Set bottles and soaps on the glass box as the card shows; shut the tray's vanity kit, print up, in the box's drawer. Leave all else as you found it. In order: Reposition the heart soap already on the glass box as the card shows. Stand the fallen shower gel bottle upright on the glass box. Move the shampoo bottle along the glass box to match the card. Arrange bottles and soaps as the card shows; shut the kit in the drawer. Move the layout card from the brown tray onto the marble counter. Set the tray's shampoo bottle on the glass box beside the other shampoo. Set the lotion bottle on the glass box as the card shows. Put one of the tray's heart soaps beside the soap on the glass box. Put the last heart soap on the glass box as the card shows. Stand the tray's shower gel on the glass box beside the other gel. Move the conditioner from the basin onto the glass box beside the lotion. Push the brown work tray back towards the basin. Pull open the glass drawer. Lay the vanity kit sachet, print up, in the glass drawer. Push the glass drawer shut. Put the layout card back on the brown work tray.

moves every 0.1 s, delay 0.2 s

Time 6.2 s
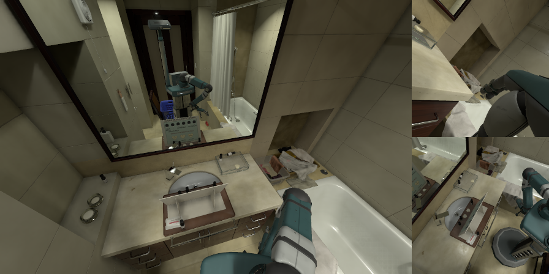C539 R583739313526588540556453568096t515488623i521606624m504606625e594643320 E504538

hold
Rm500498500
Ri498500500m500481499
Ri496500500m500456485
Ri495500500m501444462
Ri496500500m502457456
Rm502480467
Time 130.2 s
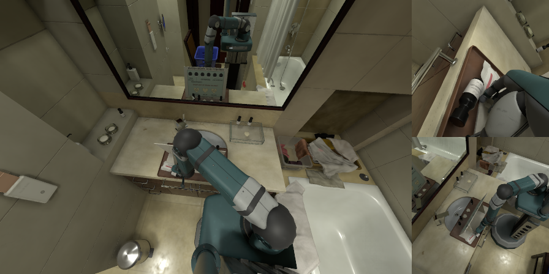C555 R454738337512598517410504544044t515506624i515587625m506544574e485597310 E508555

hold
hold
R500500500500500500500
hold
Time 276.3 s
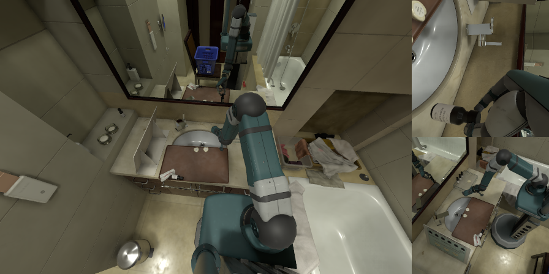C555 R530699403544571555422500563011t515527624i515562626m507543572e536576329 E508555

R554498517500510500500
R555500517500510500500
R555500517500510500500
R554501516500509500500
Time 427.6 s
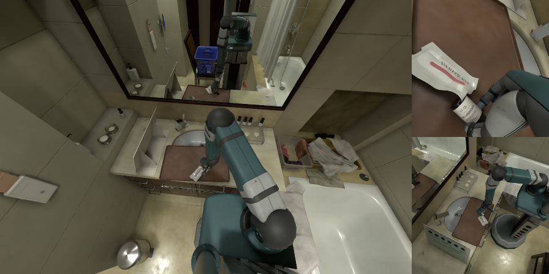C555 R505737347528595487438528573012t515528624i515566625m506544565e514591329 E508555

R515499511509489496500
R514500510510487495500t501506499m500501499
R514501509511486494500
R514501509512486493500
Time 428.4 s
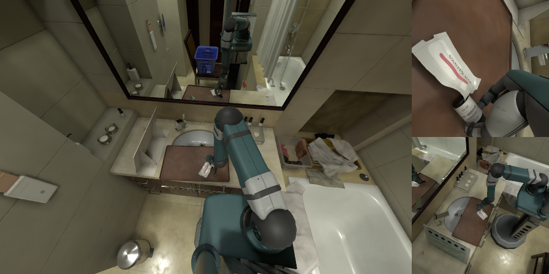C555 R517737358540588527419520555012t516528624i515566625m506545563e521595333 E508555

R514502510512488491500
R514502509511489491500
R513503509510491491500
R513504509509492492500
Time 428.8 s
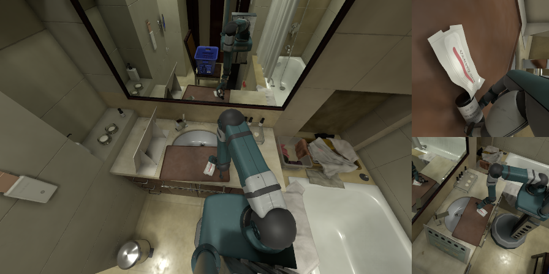C555 R522737362543577546413522544012t516528624i515566625m506545563e524600335 E508555

R512504509508494492500
R512504508508495493500
R510503506506495494500
R507502505505496495500
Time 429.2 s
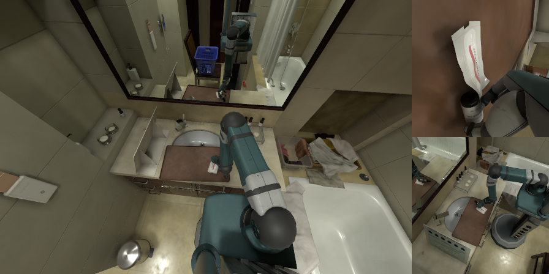C555 R527738367546565561412528538012t516528624i515566625m506545563e527606337 E508555

R504501503
R502501501501500499500
hold
hold
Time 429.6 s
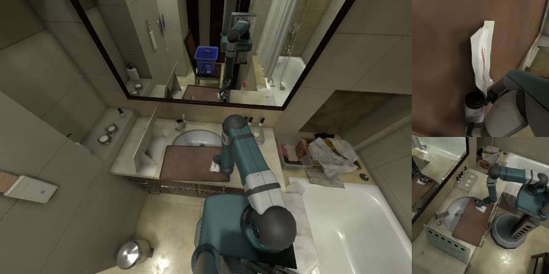C555 R530739369547558566412531536012t516528624i515566625m506545563e529609337 E508555

hold
hold
hold
Rt500502500i500498500
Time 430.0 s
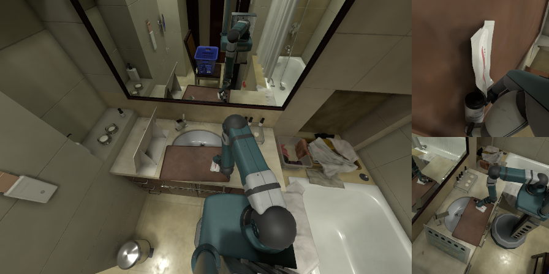C555 R530739369547558566412531536012t516528624i515566625m506545563e529609337 E508555

Rt500499500i500501500
Rt500497500i500503500
Rt500495500i500505500
hold
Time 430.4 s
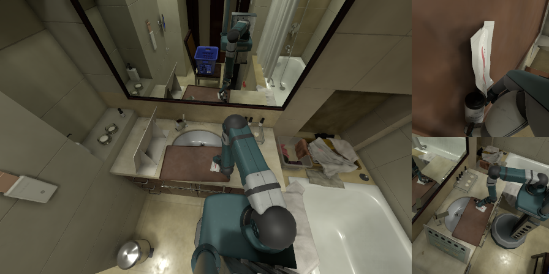C555 R530739369547558566412531536014t515527624i515567625m506545563e529609337 E508555

Rt500496500i500503500m500499504
Ri500502500m500499505
Ri500502500
Ri500502500
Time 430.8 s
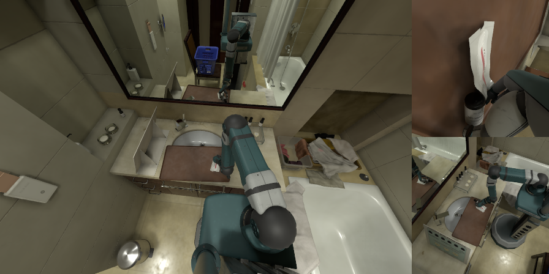C555 R530739369547558566412531536020t515522624i515571625m506544565e529609337 E508555

Ri500502500m500500501
Ri500502500
Ri500502501
R500495500i500502501
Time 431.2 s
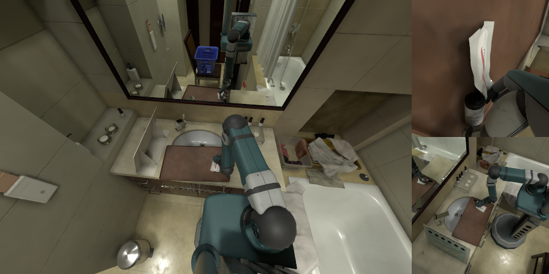C555 R530739369547558566412531536021t515521624i515572625m506544568e529609337 E508555

R500488500499500500500
R500478501497503503500m500500502
R500472501494507507500m500500504
R501476500493512511500t500499500m500500505
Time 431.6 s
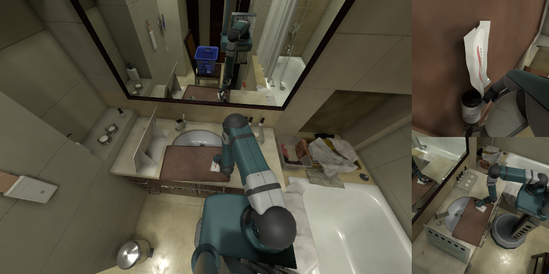C555 R530736369547559565412531536022t515521624i515574626m506544568e529603336 E508555

R502485500493517515500
R502492499493519517500
R502495499494520517500m500500501
R503496499494520517500m500500501
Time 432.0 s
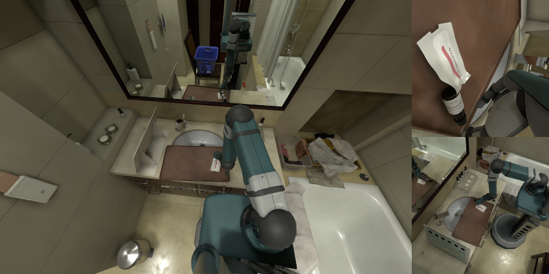C555 R530727368546574549416519551023t515521624i515574626m506544573e531592334 E508555

R503497499495521517500
R502497498495521517500
R502497498495521517500
R503497498495521517500
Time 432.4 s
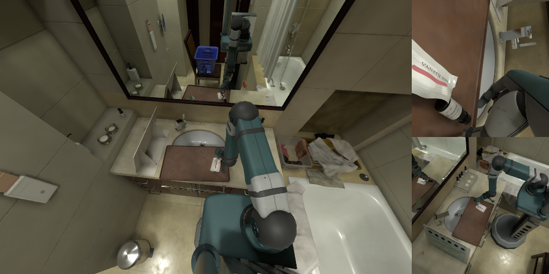C555 R531726367538588530432504573023t515520624i515574626m506543574e533589334 E508555

R504498498495522517500
R504498498495522516500
R503498498496521516500
R504497498496522516500
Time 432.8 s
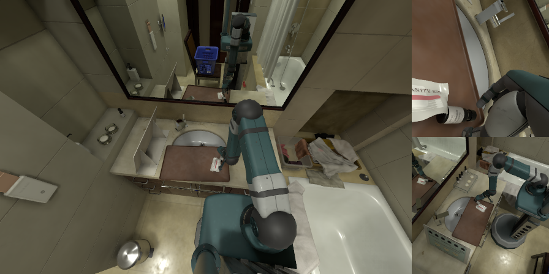C555 R531726365521597513458497591023t515520624i515574626m506544574e536586333 E508555

R504497497496522516500
R504498497496521515500
R503499497497519514500
R503499498497515511500
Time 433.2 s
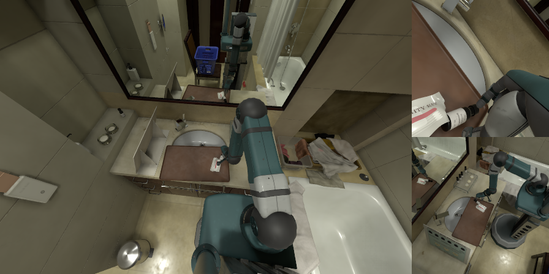C555 R532725364500600504489496599023t515520624i515574626m506544574e539585333 E508555

R502499498498511508500
R502499499499506504500
R501500500
hold
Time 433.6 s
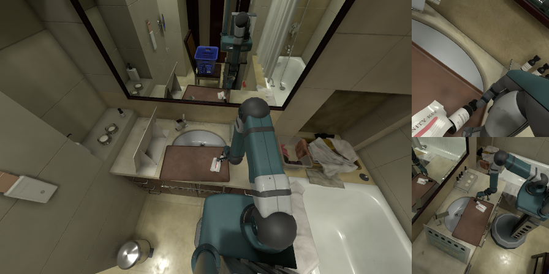C555 R532724363486599502511500599023t515520624i515574626m506544574e540585333 E508555

hold
hold
Rt500498501i500503501m500500503
Rt500489502i501513502m499502518
Rt500478501i503522500m498521540
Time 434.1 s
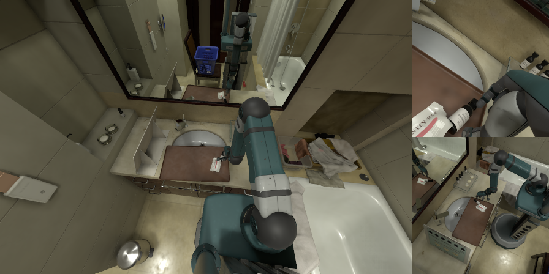C555 R532724363486599501511500599024t515520624i515574626m506543574e540585333 E508555

Rt500473499i502525498m497545547
Rt500477497i505520497m498555534
Rm500545513
Rm501525501
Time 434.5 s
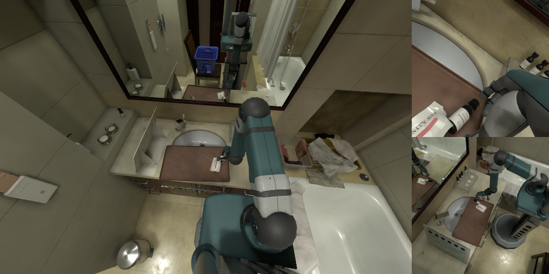C555 R532724363486599501511500599083t515493625i518602625m504581625e540585333 E508555

hold
Rm500504499
Rt500508502i500496501m500496500
R502502506503500499500t500516502i500488501m500489500
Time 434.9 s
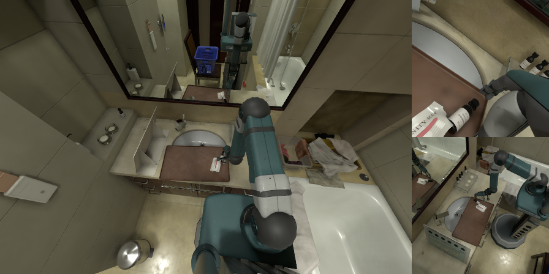C555 R532724363486599501511500599096t515488623i521604625m504606626e540585333 E508555

R504504514506499498500t500515501m500488500
R507506523509498497500t500511500i500493499m500489500
R509507529511497496500t500508499i500494499m500488500
R510508530512497496500t500511500i500491500m500488500
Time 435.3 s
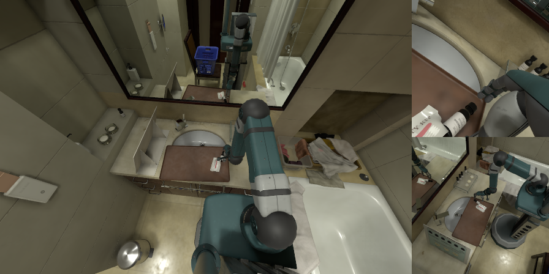C555 R534726369488599509509492599074t515504625i521592626m504594625e541588334 E508555

R509509527511498496500t500505500i500489500m500489500
R506511519508498497500t500504500i500496500m500495500
R503513511504499498500t500503500i500496500m500497500
R502514505502500499500
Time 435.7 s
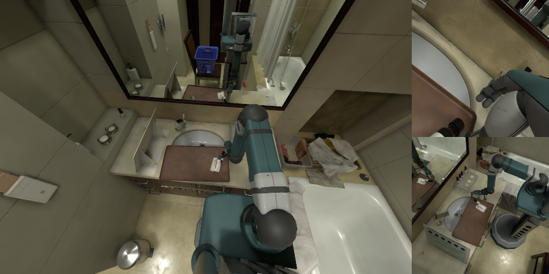C555 R537730380493597523505477597054t515511625i521582626m504581626e543597337 E508555

R501515501501500500500t501512499i500491499m500495499
R498513501t500503499i500497499m500498499
R495508502500499500500t500499500i500501500m499500500
R493504504500498500500t499494500i500504500m500502500
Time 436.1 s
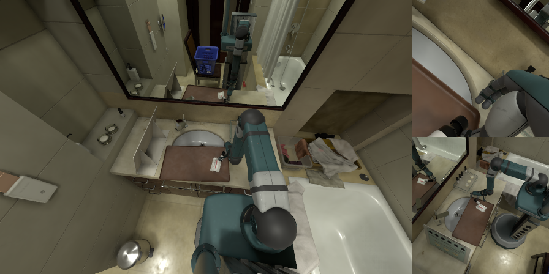C555 R537736382494597524504476597043t516519624i521576625m504578625e543604338 E508555

R491501504500498500500t500496500i500502500
R489500504500498500500
R489500504500498500500
R489500503500498500500
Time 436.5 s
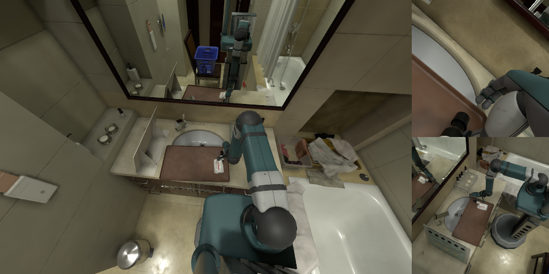C555 R534737383493597524501476597050t515514624i521579625m504579625e541605338 E508555

R489500503500498500500
R489500502500498500500
R490500501500498500500
R491500500500498500500
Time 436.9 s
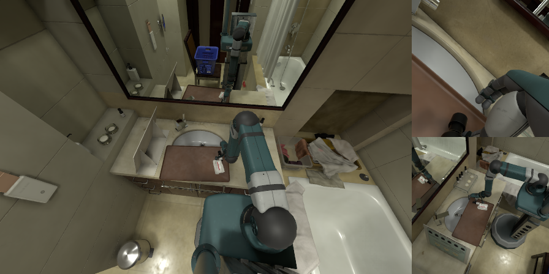C555 R529737385492597524498476597050t515514624i521579625m504579625e538605338 E508555

R491499500500498500500
R494493500
R499485500t500505500i500496500m500496500
R501481496499499499500t500513500i500488500m500489500
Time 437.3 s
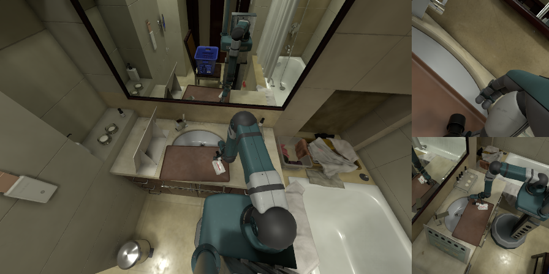C555 R526735385492597524496476597050t515514624i521579625m504579625e536604338 E508555

R500482491497498498500m500489500
R497488485495496496500t500511500i500489500m500489500
R496494479492494494500t500504500i500495500m500496500
R495497475491493494500i500496500m500496500
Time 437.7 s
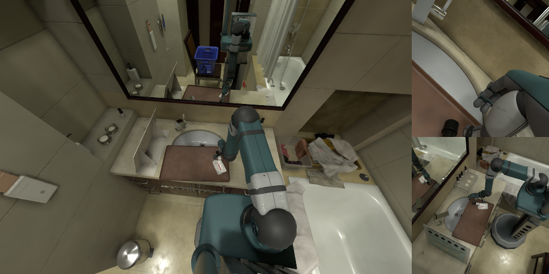C555 R526729380495598518490481598024t515527624i521566625m504567625e536595336 E508555

R494498475491492494500t500502500m500497500
R495498477492493494500t500501500m500499500
R496498481493494495500t501512497i500492498m500496499
R497499488496496497500t500503500i500498500m500499500
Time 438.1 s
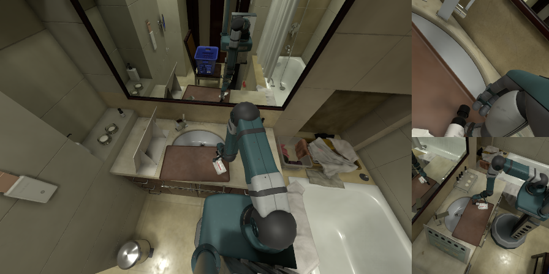C555 R524728370502600507480493598020t515528624i521564625m504564625e533589334 E508555

Rt501512497i500493498m500496499
Rt500499500i500501500m499500500
Rt499496501i500504501m500501501
R500500501499500500500t499493502m500502501
